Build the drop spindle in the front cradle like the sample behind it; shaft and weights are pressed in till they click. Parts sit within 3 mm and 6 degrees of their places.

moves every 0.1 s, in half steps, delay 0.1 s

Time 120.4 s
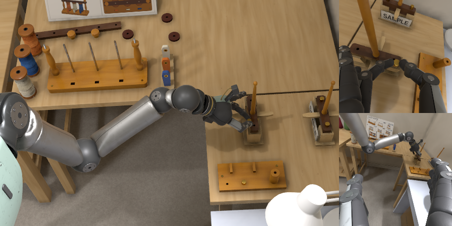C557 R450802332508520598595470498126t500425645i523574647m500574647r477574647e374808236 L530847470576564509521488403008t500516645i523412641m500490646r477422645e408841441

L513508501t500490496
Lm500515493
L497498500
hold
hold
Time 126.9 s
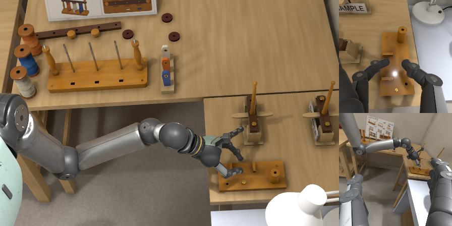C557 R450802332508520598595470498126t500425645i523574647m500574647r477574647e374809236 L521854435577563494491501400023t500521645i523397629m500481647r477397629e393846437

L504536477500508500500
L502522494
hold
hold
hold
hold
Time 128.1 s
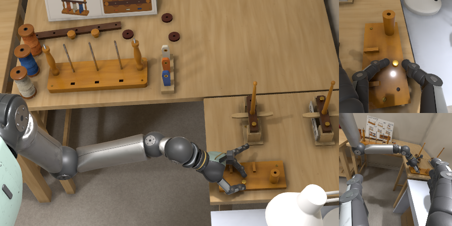C557 R450802332508520598595470498126t500425645i523574647m500574647r477574647e374809236 L524866429577563490486500401023t500521645i523397629m500481647r477397629e391846437

Lt500495500m500505500
Lt500495500m500505500
Lt500501500m500505500
L499500502t500501500m500505500
Lt500496498i500501501m500504498r500501501
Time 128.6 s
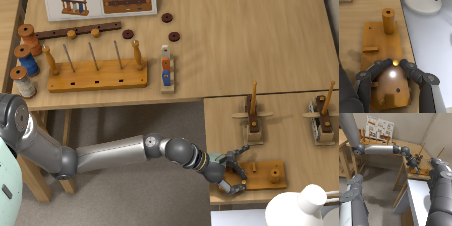C557 R450802332508520598595470498126t500425645i523574647m500574647r477574647e374809236 L524867429577563489486500401013t500517645i523397629m500487647r477397629e391847437

Lt500491497i500504503m500510495r500505504
Lt500487496i500506505m500515493r500506505
Lt500488496i500506505r500506505
Li500506505r500506505
Lt500488495i500506505r500506505
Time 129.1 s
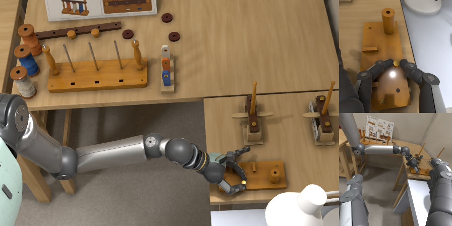C557 R450802332508519598595470498126t500425645i523574647m500574647r477574647e374809236 L524867429577563489486500401010t500517645i523402633m500489646r477402633e391847437

L499498502i500507505r500507505
L499484502i500507505r500507504e506498505
L497468503t500490496m500511496r500507504
L498454506t500494498i500504503m500506498r500507504
L497450513499500502500t500496499i500501500m500505498r500507504
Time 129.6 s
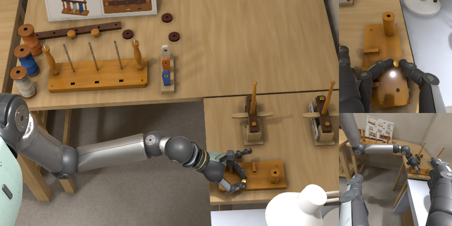C557 R450802332508520598595470498126t500425645i523574647m500574647r477574647e374809236 L524864429577563489486500401009t500515645i523411640m500489646r477412640e392846438

L494450540497498500500i500498499r500505502
L491450567496498502500i500497497r500502501e532492497
L487454587495498503500r500499499e546486506
L485454602495498503500t500495498i500495497m500507497e554482518
L487462606495498503500t500494498i500496497m500509497r500501500e555476535
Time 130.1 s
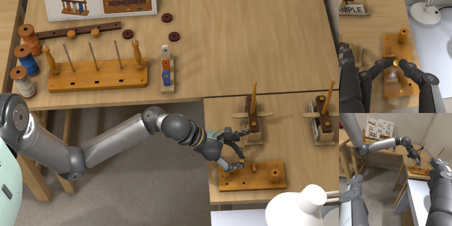C557 R450802332508519598595469498126t500425645i523574647m500574647r477574647e374808236 L522851442577563489488497401010t500516645i523413641m500488646r477418643e399845436

L493466608495498503500t500493497i500497498m500510496r500502502e548472558
L497474612493498502500t500494498i500499499m500509497r500504502e527464593
L501484613495496503500t500496498i500497498m500506497r500501501e502458622
L506492614495496503500r500499499e491450625
L511498611495498503500i500495496r500497498e502450598
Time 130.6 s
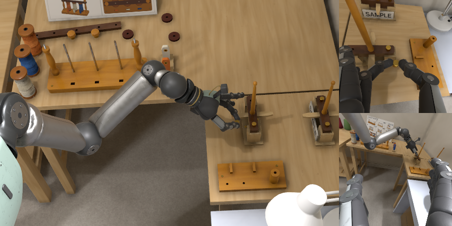C557 R450802332508520598595470498126t500425645i523574647m500574647r477574647e374808236 L521844471576564487491492401009t500515645i523414642m500488646r477420644e408836456

L516502594496498502500m500506498
L523506574496498502500t500496499r500498499
L531512543m500507498
L537516519500498500500
L536518505t500494498i500496497m500509496r500501501
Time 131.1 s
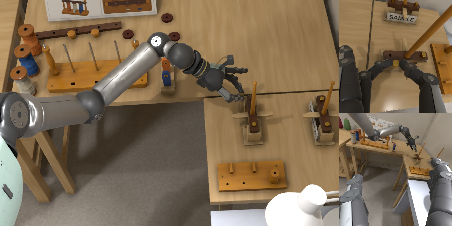C557 R450802332508520598595470498126t500425645i523574647m500574647r477574647e374809236 L527846494575565485492487401010t500515645i523413641m500488646r477417642e412825472

L531518501t500493498i500497498m500510496r500503502
L517510499t500494498m500509497r500504502
Lt500496499m500506498r500502501
Li500495497r500499500
Lr500497499
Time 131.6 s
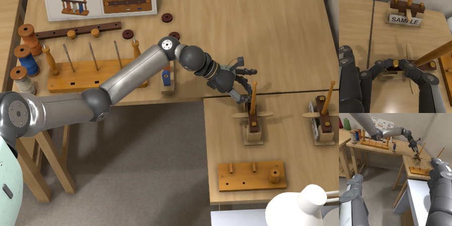C557 R450802332508520598595470498126t500425645i523574647m500574647r477574647e374809236 L534849495575565486493487401009t500515645i523413642m500488647r477420644e416823472

Li500495497
hold
hold
L498496499t500496498r500499499
hold
hold
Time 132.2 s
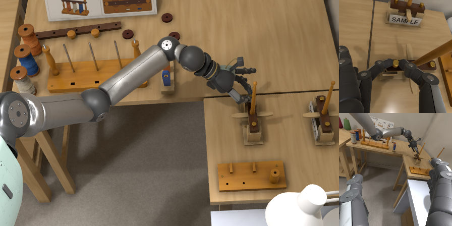C557 R450802332508520598595470498126t500425645i523574647m500574647r477574647e374809236 L534849495575565486493487401010t500515645i523409639m500488647r477417643e416823472

hold
L498500499501500496500
L497504500502500494500
L496508499502500494500
L498508499
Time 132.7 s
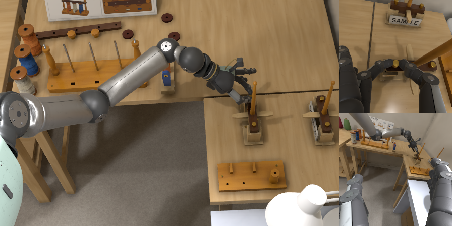C557 R450802332508520598595470498126t500425645i523574647m500574647r477574647e374809236 L534850495576564487493488401010t500515644i523410639m500488647r477416642e414824471

L498510499501500498500
L498510499
hold
hold
hold
